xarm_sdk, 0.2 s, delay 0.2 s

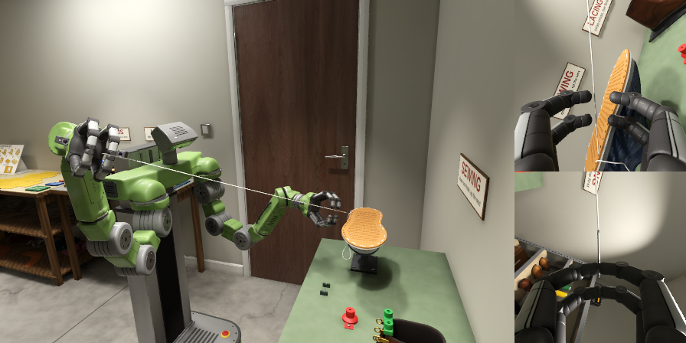R 409 -637 1354, 90 -43 -1, 18 36 92, 0, tips 18 -7 130, 18 5 131, -18 6 129, -18 -6 129. L 719 -3 1029, 90 -44 0, -15 -30 -94, 22, tips 18 19 131, 18 -19 131, -18 -19 130, -18 19 130. Base. Camera 890 -1037 1444, -40 89 -24, 92 40 -5
right.set_servo_cartesian([409.5, -636.7, 1353.6, 90.3, 23.7, 64.7])
right.set_gripper_position(0)
right.move_thumb(18.4, -7.1, 130.2)
right.move_index(18.4, 4.9, 130.6)
right.move_middle(-18.4, 6.0, 129.4)
right.move_ring(-18.4, -6.1, 129.4)
left.set_servo_cartesian([718.9, -3.3, 1029.0, -90.2, -19.8, -115.8])
left.set_gripper_position(149)
left.move_thumb(18.2, 19.1, 130.8)
left.move_index(18.4, -18.9, 130.7)
left.move_middle(-18.4, -18.8, 130.4)
left.move_ring(-18.4, 18.7, 130.4)
base.move(0.0, 0.0, 0.0)

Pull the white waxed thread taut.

right.set_servo_cartesian([401.9, -651.6, 1360.2, 89.9, 23.9, 64.2])
right.set_gripper_position(3)
right.move_thumb(18.4, -4.0, 128.5)
right.move_index(18.4, 1.3, 128.6)
right.move_middle(-18.4, 1.8, 127.3)
right.move_ring(-18.4, -1.9, 127.3)
left.set_servo_cartesian([722.1, -4.1, 1028.2, -90.1, -20.0, -115.8])
left.set_gripper_position(148)
left.move_index(18.4, -19.0, 130.6)
left.move_middle(-18.4, -18.9, 130.4)
left.move_ring(-18.4, 18.5, 130.3)
base.move(-0.1, 0.1, 0.0)
